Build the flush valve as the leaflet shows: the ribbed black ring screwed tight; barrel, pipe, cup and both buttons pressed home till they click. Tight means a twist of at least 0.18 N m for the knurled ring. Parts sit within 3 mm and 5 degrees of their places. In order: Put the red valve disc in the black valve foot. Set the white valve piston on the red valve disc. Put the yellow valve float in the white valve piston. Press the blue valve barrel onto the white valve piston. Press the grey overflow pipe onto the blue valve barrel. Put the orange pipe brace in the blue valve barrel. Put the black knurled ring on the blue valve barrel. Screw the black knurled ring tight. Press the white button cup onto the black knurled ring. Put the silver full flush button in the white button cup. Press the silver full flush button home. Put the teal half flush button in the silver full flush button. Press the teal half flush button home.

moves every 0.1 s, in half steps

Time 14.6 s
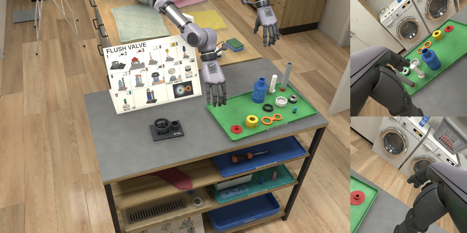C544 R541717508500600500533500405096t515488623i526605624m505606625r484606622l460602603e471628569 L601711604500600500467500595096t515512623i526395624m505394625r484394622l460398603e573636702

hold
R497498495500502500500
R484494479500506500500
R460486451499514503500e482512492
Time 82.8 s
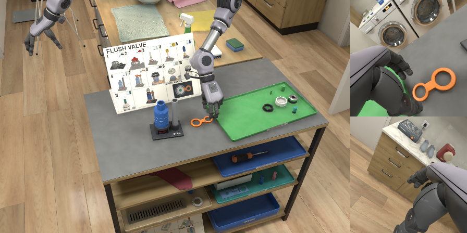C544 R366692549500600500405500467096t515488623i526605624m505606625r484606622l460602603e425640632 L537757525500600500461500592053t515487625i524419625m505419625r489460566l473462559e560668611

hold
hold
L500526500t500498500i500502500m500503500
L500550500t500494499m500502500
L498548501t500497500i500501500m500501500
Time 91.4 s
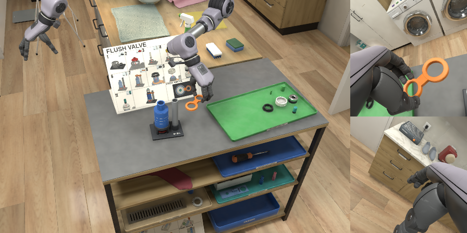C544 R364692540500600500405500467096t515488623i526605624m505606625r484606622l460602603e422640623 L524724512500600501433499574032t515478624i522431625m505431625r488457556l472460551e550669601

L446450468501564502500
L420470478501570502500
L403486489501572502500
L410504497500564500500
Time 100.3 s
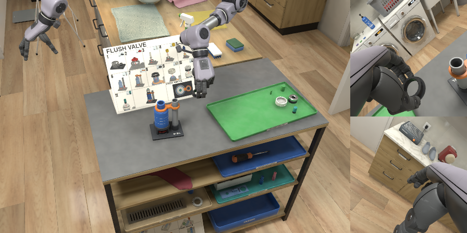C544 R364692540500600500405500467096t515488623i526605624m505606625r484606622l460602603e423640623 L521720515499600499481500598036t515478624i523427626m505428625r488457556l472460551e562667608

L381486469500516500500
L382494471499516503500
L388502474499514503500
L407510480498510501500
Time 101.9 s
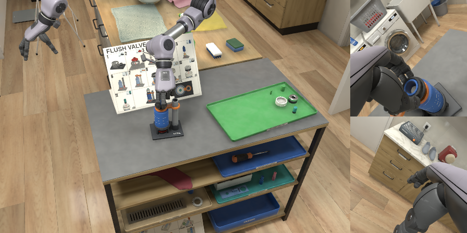C544 R364692540500600500405500467096t515488623i526605624m505606625r484606622l460602603e422640623 L486727507499600499495501600037t514479624i523427625m505427625r488457556l472460551e530669600

hold
hold
L501502502500546500500t502484496i499509498m500507498
L504506503500592500500t502478494i499512497m500509497
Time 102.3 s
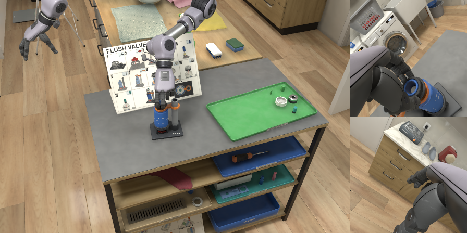C544 R364692540500600500405500467096t515488623i526605624m505606625r484606622l460602603e422640623 L485727507499600499508501600037t515479624i523427625m505427625r488457556l472460551e532669600

L508506502500608500500m500510497
L508506502502610499500t501477494i499513498
L505506502502612499500
L505508502502616499500i499514497
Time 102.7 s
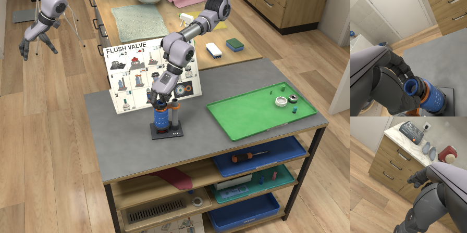C544 R364692540500600500405500467096t515488623i526605624m505606625r484606622l460602603e422640623 L486727507500600500577501563036t515478624i523427626m505427624r488457556l472460551e547668590

L505508502503618501500
L507506501503618501500
L507506501502616499500
L504506500502614499500t502479495i499512498
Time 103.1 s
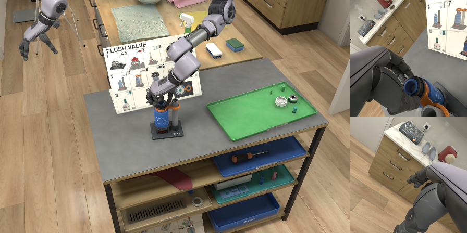C544 R364692540500600500405500467096t515488623i526605624m505606625r484606622l460602603e423640623 L486728507500600500598500481036t515478624i523427625m505428624r488457556l472460551e545662569

L504506498504612498500t501484496i499510498m500507499
L504506498503612496500t501487498i499508499m500505500
L503504501501578497500t500494499i500504499m500502500
L501500502502534499500t499500500i500501500m500500501
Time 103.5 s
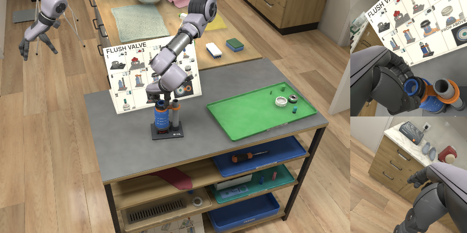C544 R364692539500600500405500467096t515488623i526605624m505606625r484606622l460602603e423640623 L486728506500600500560500420037t515479624i523426626m505428625r488457556l472460551e525650553

L502498504501504497500i500499500m500499500
L501496502501490497500t500500499
L503494501499460498500i500499500m500499499
L504490498497426499500t501501500i500498500m500498500
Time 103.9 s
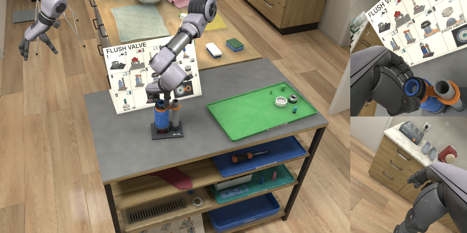C544 R364692540500600500405500467096t515488623i526605624m505606625r484606622l460602603e422640623 L486727506501600500568500427040t515481624i523425626m505426625r488457556l472460551e528653556

L504492503498404501500t501504501i500496500m500495500
L501494502499394503500
L500498504499386503500t500503500i500498500r500501502l500501502
L500500504499386503500m500500501r500501505l500501504
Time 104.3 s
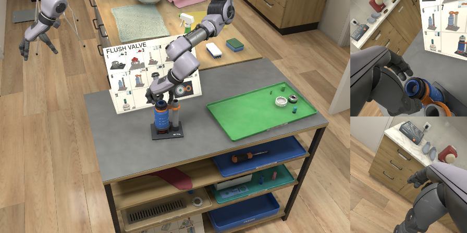C544 R364692540500600500405500467096t515488623i526605624m505606625r484606622l460602603e422640623 L487725506502600500600498495048t515484625i523421626m505421625r488457556l472460551e548663572

L497500504496384502500r500501505l501502505
L498500501496384502500m500501500r500501505l500502505
L497500504496384502500r500501505l500501504
L499500503497386499500r500501505l500500503
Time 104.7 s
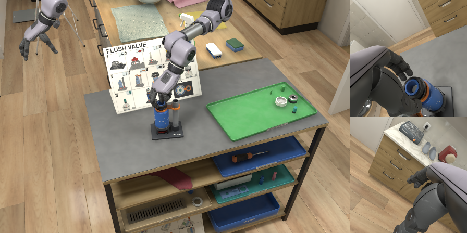C544 R364692540500600500405500467096t515488623i526605624m505606625r484606622l460602603e422640623 L487726507500600501569499573048t515485624i523421626m505422625r489459563l473463557e546669592

L496500502497386499500m500499500l500500502
L496498500497384499500
L494498501497386499500
L495500498498386496500
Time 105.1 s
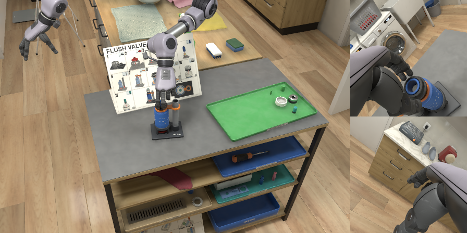C544 R364692540500600500405500467096t515488623i526605624m505606625r484606622l460602603e422640623 L486725507499600501491499600048t515485624i523421626m505421625r489460566l473463559e529669599

L495502498498384496500
L496506497499386498500t500495500i500503500m500502500
L497508499499406498500t500489499i500506499m500505499r500500497l500500498
L499504498500452496500t501482497i499510498m500508498
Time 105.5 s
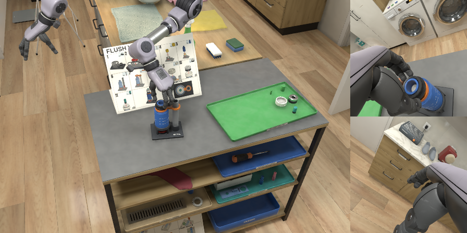C544 R364692540500600500405500467096t515488623i526605624m505606625r484606622l460602603e423640623 L486727507499600499422500563042t515481624i523423626m505423625r489460565l473463559e513663589

Lt501480495i499510498m500510497r500500497l500500497
L501502502t502483496m500508498r500500497
L501502502500500500500t502481495i499512498m500511498l500500498
Lr500500497l500500498
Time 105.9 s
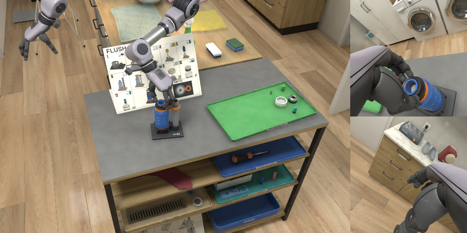C544 R364692540500600500405500467096t515488623i526605624m505606625r484606622l460602603e423640623 L486727507500600500418501557036t515477623i523425625m505425624r489460561l473463556e511662587

Lt502481495r500500497l500500498
L501504502500522500500i499512498l500499498
L502508504500568500500r500499497l500499498
L503510505502604499500
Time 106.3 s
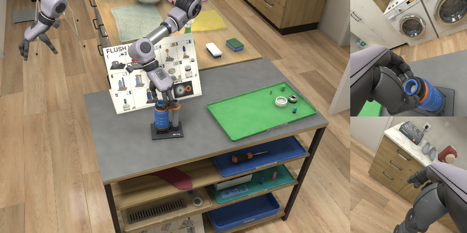C544 R364692540500600500405500467096t515488623i526605624m505606625r484606622l460602603e422640623 L486727507500600500433500574036t515477624i523426625m505426625r488459558l473462553e516665591

L506510506502616499500t502480495l500499498
L506510506500616500500r500499499
L506508506500612500500
L507508505500612500500
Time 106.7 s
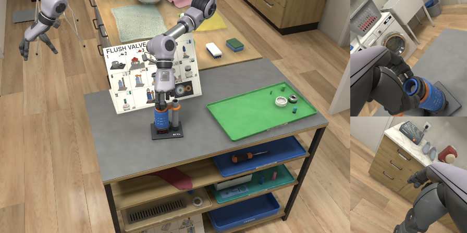C544 R364692540500600500405500467096t515488623i526605624m505606625r484606622l460602603e422640623 L486727507501600500512500599036t515477624i523426625m505426625r488458556l472461552e533669599

L506510503501610502500r500499499l500499499
L506510503501614502500
L506508503502616499500
L506508503502616499500
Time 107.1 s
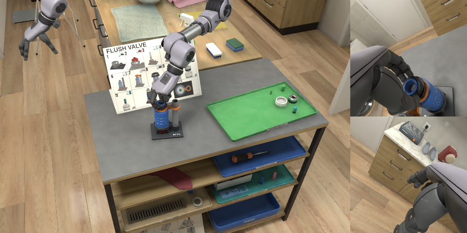C544 R364692540500600500405500467096t515488623i526605624m505606625r484606622l460602603e422640623 L487727507501600499582500558036t515477624i523426625m505426625r488457555l472460551e547668589

L505510502503618501500
L505510502503620501500
L504508500504620498500
L504508500504618498500t502482496i499510499m500509498
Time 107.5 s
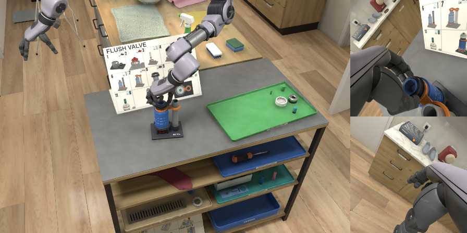C544 R364692540500600500405500467096t515488623i526605624m505606625r484606622l460602603e423640623 L487728506501600498597499474036t515477624i523426625m505426625r488457555l472460551e544661568

L504508500502614499500t501484496m500508498
L503506501502602499500t501488498i500507499m500506499
L503504501504560498500t500497500i500502500m500502500
L503500501t500501500i500500499m500500501
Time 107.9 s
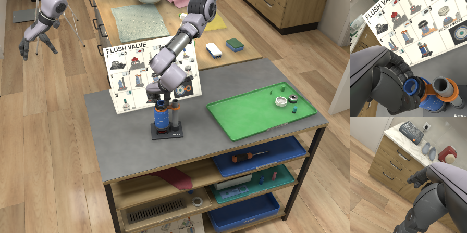C544 R364692540500600500405500467096t515488623i526605624m505606625r484606622l460602603e423640623 L486727506499600500559500419037t516478624i523425625m505425625r488457555l472460551e525650553

L503500501501498497500i500499500m500499500
L503498501499480498500
L502494499499442498500t500501500i500499500m500499499
L503492501500406500500t500503500i500497500m500497500
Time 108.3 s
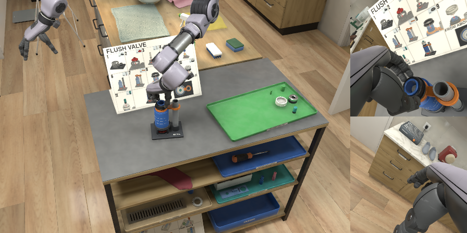C544 R364692540500600500405500467096t515488623i526605624m505606625r484606622l460602603e422640623 L487727506501600500574499432040t515479624i523423625m505424625r488457555l472460551e531654557

L503492501498392501500m500497500
L501496502499388503500r500500501
L497500504499388503500t500503500i500500501m500499500r500502505l500501504
L497500504497386504500i500501500m500501500r500501505l501503505
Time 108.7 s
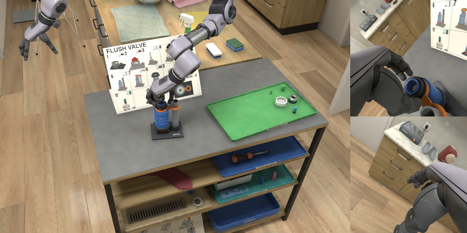C544 R364692540500600500405500467096t515488623i526605624m505606625r484606622l460602603e422640623 L487726506502600501600498508046t515482624i523421625m505421625r488457557l472460551e549664575

L497500504496388502500t500503500m500501500r500501505l501502506
L499500503498388501500r500501505l500501505
L496498502497388499500r500501505
L496498502497388499500r500501504l500500502
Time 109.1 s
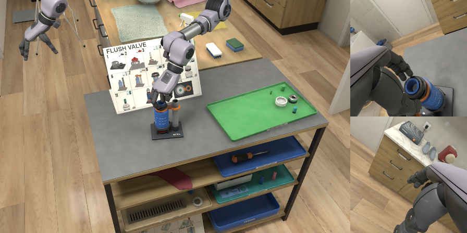C544 R364692540500600500405500467096t515488623i526605624m505606625r484606622l460602603e422640623 L487726507500600502560499580048t515485624i523422625m505422625r489459564l473462558e544669594

L496500500497388499500l500500501
L496500500496388497500
L493500499496386497500
L493500499496388497500t500498500i500502500m500502500
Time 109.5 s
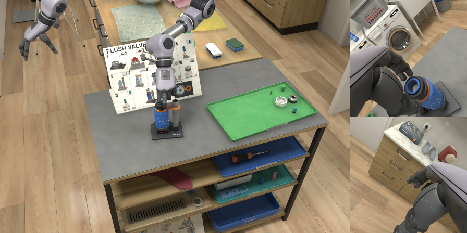C544 R364692540500600500405500467096t515488623i526605624m505606625r484606622l460602603e422640623 L487726507499600501481499598048t515485624i523422625m505422625r489460566l473462559e527668599

L496504497499386498500t500496500m500501500
L496508497499396498500t501491500i500504500m500504500r500500498l500500498
L499506498498438496500t500498500i500500501m500502500r500500501l500500501
L500502500501478497500t500497500i500499500m500504500r500500501l500500501
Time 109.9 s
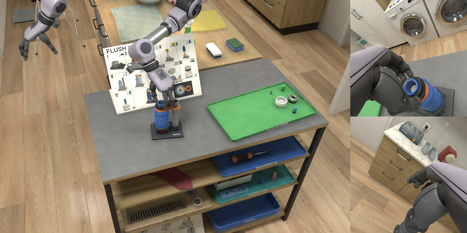C544 R364692540500600500405500467096t515488623i526605624m505606625r484606622l460602603e423640623 L486727506499600499423500564040t515480624i523424626m505425625r489460565l473462558e514664589

L501502502t500499500i500501500m500501500
Lt501490499i499506499m500504499r500500498l500500499
Lt501482496i499511498m500508498r500500497l500500497
Lt502478495i499512498m500510497
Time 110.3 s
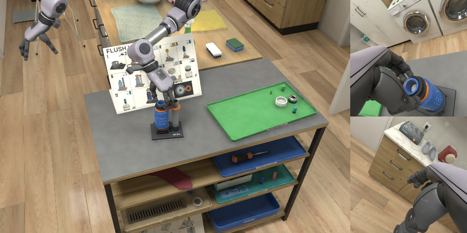C544 R364692540500600500405500467096t515488623i526605624m505606625r484606622l460602603e423640623 L486727507500600500422500563037t515478624i523425625m505426625r489460564l473462558e513663588

L500500500500512500500r500500497l500500497
L501504502500552500500t502478494i499513497m500511497r500500497l500500498
L504508503500592500500l500500498
L506508503500612500500r500500497l500500498
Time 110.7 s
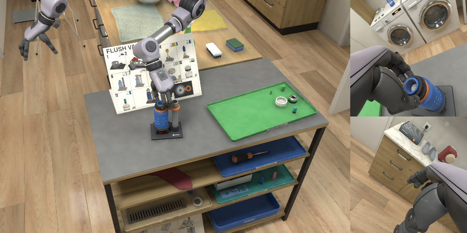C544 R364692540500600500405500467096t515488623i526605624m505606625r484606622l460602603e422640623 L486728507500600500450500586036t515477624i523425625m505427625r489460561l473462555e520666595

L506508503500614500500
L505508504500610500500i499513498r500499497l500499498
L505506504500610500500
L506506503500610500500
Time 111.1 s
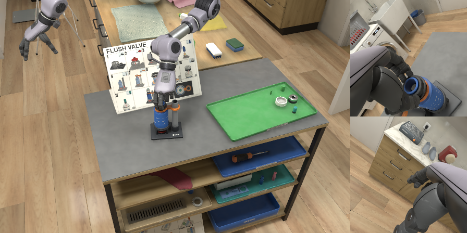C544 R364692540500600500405500467096t515488623i526605624m505606625r484606622l460602603e422640623 L487728506501600500530500595036t515477624i523425625m505427625r488459558l473462553e537669598

L504508503500610500500r500499498l500499498
L503508501503610501500
L503508501504614500500
L504508503503616501500
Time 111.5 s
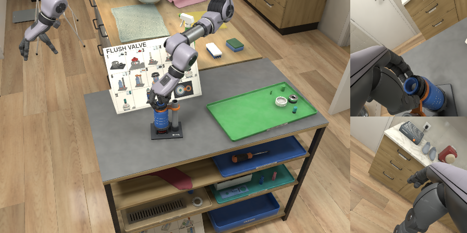C544 R364692540500600500405500467096t515488623i526605624m505606625r484606622l460602603e423640623 L487728506501600499591499542036t515477624i523425625m505427625r488458556l472461551e548667584

L504506503503616501500
L504506503504616498500
L501508502504614498500t502481496i499512498m500509498r500499500l500499500
L501506502504614498500t502485496i499510498m500508498
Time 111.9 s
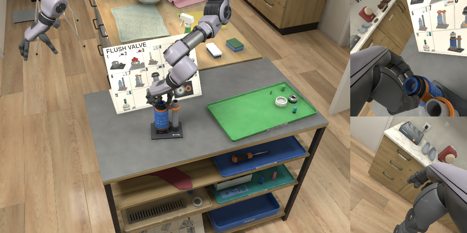C544 R364692540500600500405500467096t515488623i526605624m505606625r484606622l460602603e423640623 L486728506500600498591499460036t515477624i523425625m505427625r488458556l472460551e540659564

L502506504504606498500t501488498i499508499m500506499
L502504504504572498500t500494499i500504500m500503500
L504500503504534498500t499500500i500500501m500501500r500501500l500501500
L504498503501504497500i500499500m500500499
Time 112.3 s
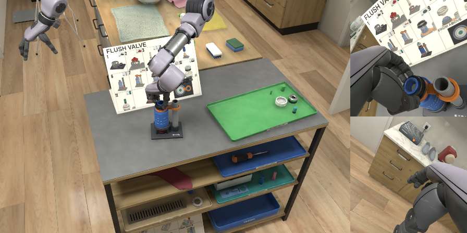C544 R364692540500600500405500467096t515488623i526605624m505606625r484606622l460602603e423640623 L486728506499600500558500418038t515478624i523424626m505426625r488457556l472460551e523649553

L503498501501490497500t500500499m500500499
L503496501500460500500t501500500i500499500m500499500
L504490498500422500500t501501500i500498500m500498500
L506492503500398500500t500503500i500496499m500497500
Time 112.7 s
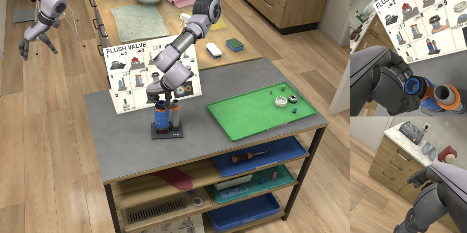C544 R364692540500600500406500467096t515488623i526605624m505606625r484606622l460602603e422640623 L487727506501600499580499439041t515479624i523422626m505424625r488458556l472461551e533656559

L502494504498388501500t500503500i500497499
L500498504499388503500t500504500i500498500r500500502l500500501
L500500504499388503500i500501500r500501505l500501504
L497500504499388503500t500503500i500502500r500502506l500501505
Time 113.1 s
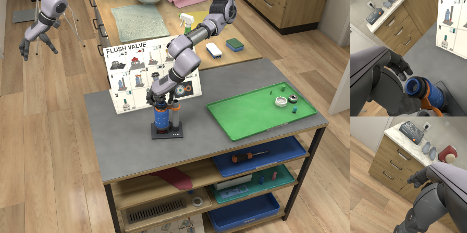C544 R364692540500600500405500467096t515488623i526605624m505606625r484606622l460602603e422640623 L487726506502600500598498518047t515483624i524419625m505423625r488458558l473461552e549665577

L497500504496386502500i500502500m500499500r500502506l500501505
L496500502496388502500m500499501r500501505l500501504
L496500502498386501500r500500504l500501503
L496500502497388499500
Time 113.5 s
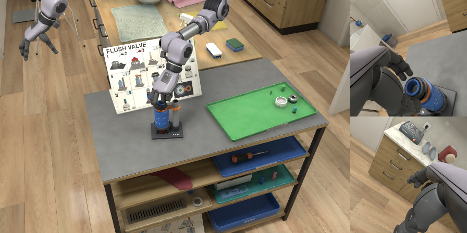C544 R364692540500600500405500467096t515488623i526605624m505606625r484606622l460602603e422640623 L487726507500600501552499585048t515485624i523421625m505421625r489460565l473463558e542669595

L494498501496386497500l500500501
L494500501497388499500
L495500498497386499500m500501500l500500501
L497502499499388498500t500499500
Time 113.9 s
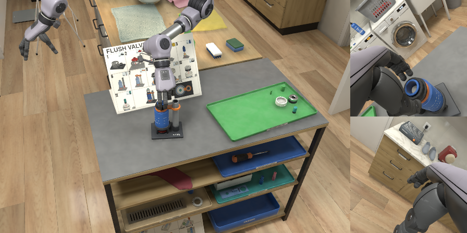C544 R364692540500600500405500467096t515488623i526605624m505606625r484606622l460602603e422640623 L486727507499600500471499596048t515485624i523421625m505422625r489460566l473463559e525668598

L496506497499386498500t500494500i500503500m500503499r500500499l500500499
L496508497498414496500t500498501i500502500m500502500r500500501l500499500
L499504498500462496500t500496500i500504500m500505500r500500501
L501502502501490497500t500496500i500505500r500500501l500500501
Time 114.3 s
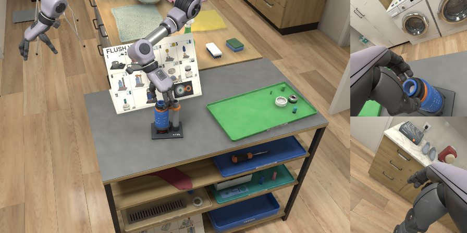C544 R364692540500600500405500467096t515488623i526605624m505606625r484606622l460602603e423640623 L486728506500600499423501563042t515482624i523424625m505424625r489460566l473462559e513663588

Lm500505500
L498500501t500501500i500501500m500499500
Lt501492499i500503500m500505499r500500498l500500499
Lt502483497i499507499m500509497r500500497l500500497
Lt502477494i499511498m500512496
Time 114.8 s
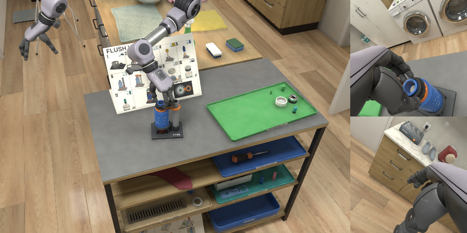C544 R364692540500600500405500467096t515488623i526605624m505606625r484606622l460602603e422640623 L486728507501600499422501563037t515479624i523426626m505426626r489460565l473462559e513663588

L500502500500512500500r500500497
L501504502501554502500t502478494i499513497m500513496r500500497l500500498
L504506503503594501500l500500498
L506508506502614499500r500500497l500500498
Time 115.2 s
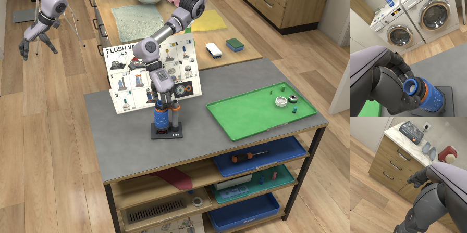C544 R364692540500600500405500467096t515488623i526605624m505606625r484606622l460602603e422640623 L486728507500600500450500587036t516478624i523427625m505427625r489460561l473462556e520666594

L505508504500618500500l500500498
L506508506500614500500
L506506506500612500500r500499497l500499498
L505508504500610500500
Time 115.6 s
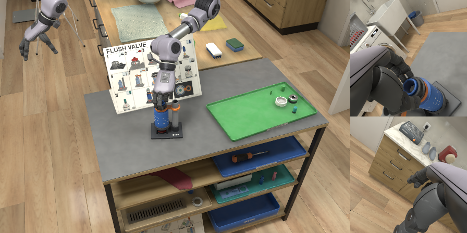C544 R364692540500600500405500467096t515488623i526605624m505606625r484606622l460602603e422640623 L486728507501600500533500594036t516478624i523427625m505427625r489460559l473462554e537669598

L505508504501612502500
L506506503503614501500t500478494r500499499l500499498
L506508503503616501500
L506508503503618501500
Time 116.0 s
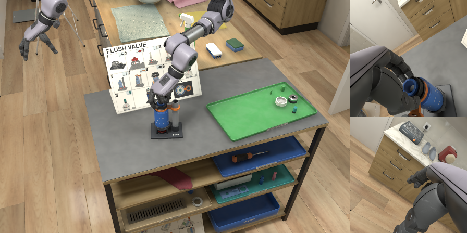C544 R364692540500600500405500467096t515488623i526605624m505606625r484606622l460602603e422640623 L486728507501600499592500539036t515478624i523427625m505428625r488458556l472461551e549667584

L505506502504618498500m500512497r500499499l500499499
L505506502504616498500
L504506500504616500500t502480495i499510498m500511497
L504506500504614498500t501483497i499508499m500509498
